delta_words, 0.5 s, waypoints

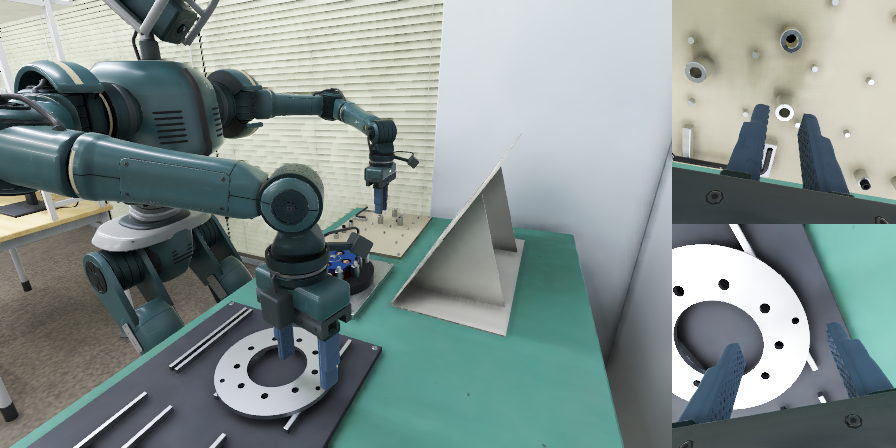R -46 310 351, 0 100 0, 74 0 -68, 65. L 117 316 964, -1 100 0, -46 0 -89, 25. Base. Camera 363, -1 35 94, 100 3 0

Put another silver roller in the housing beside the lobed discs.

R right 0 L down 18 tipaway 0 B500500500
